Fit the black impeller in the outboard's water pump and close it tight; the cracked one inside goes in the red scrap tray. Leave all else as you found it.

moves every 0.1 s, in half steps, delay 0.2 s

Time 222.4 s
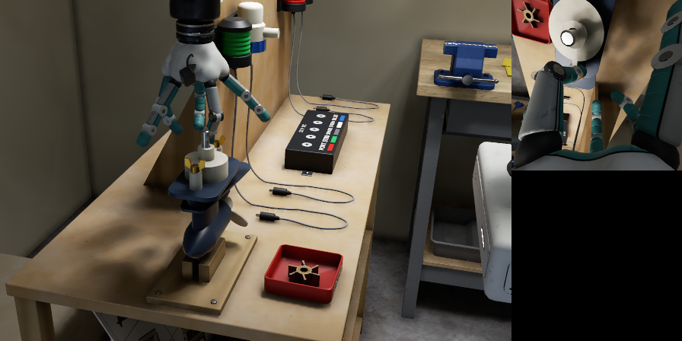C525 R476595500499600499444501583053t500462648i613464629m519527646r480527646l387463629e563489468

R500484502
R500468504
R506446506t500515494
R518426505t500505497
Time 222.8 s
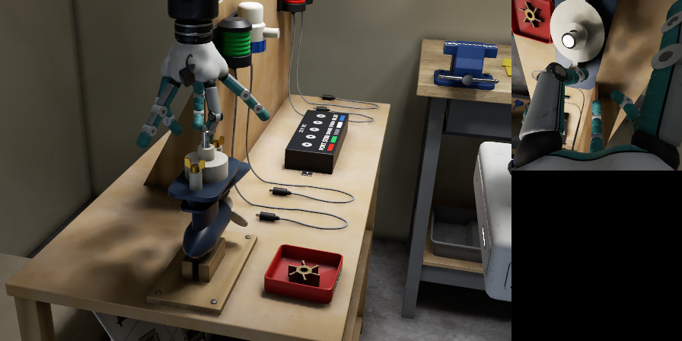C525 R476593499500600499443500582049t500469646i613464629m519527646r480527646l387463629e564489467

R526416499t500491504
R530412495t500487505
R532414495t500489504
R534422496t500494502
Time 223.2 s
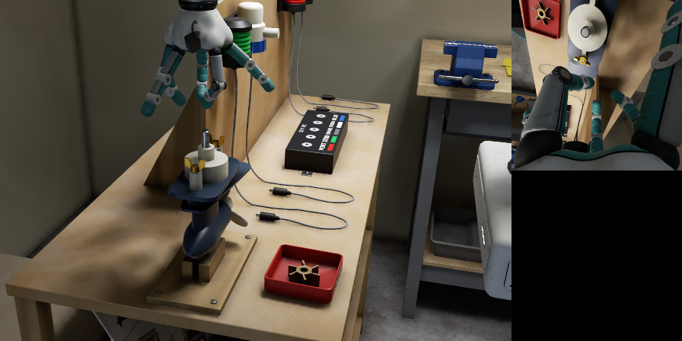C525 R480577500500600500442500581044t500476643i613464629m519527646r480527646l387463629e572484464

R530438499
R524456499
R516476499
R510492502
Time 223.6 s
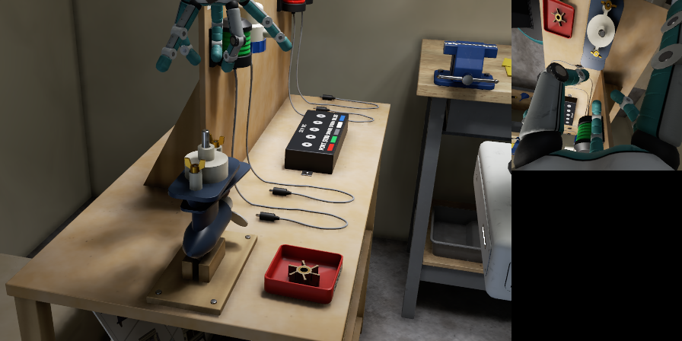C525 R486562499500600500442500581050t500467646i613464629m519527646r480527646l387463629e580480462

hold
R504500500
hold
R504498500
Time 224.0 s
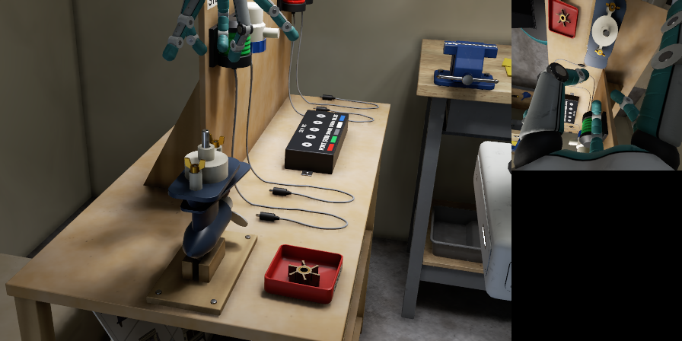C525 R487560499500600500442500581050t500467647i613464629m519527646r480527646l387463629e580480461

hold
hold
hold
hold
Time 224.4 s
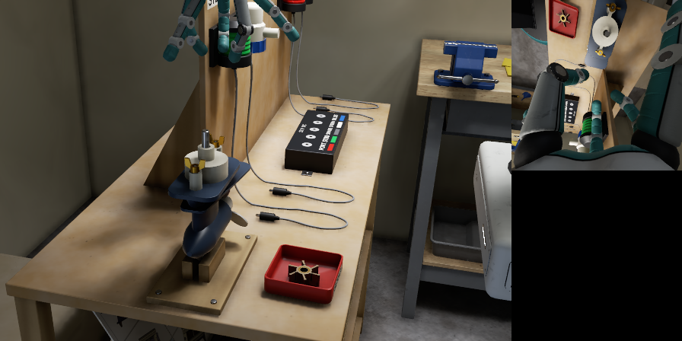C525 R487560499500600500442500581050t500467647i613464629m519527646r480527646l387463629e581480461

hold
hold
hold
hold
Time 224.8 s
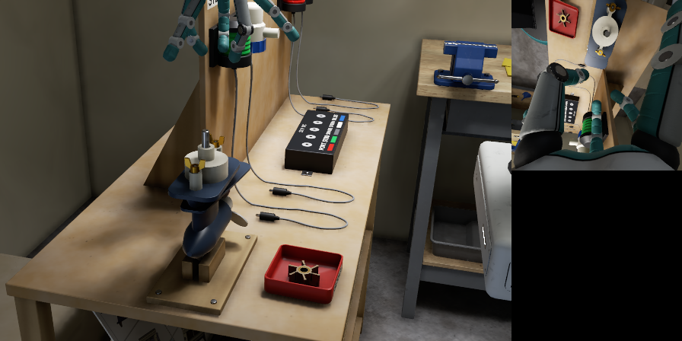C525 R487560499500600500442500581050t500467647i613464629m519527646r480527646l387463629e581480461

done
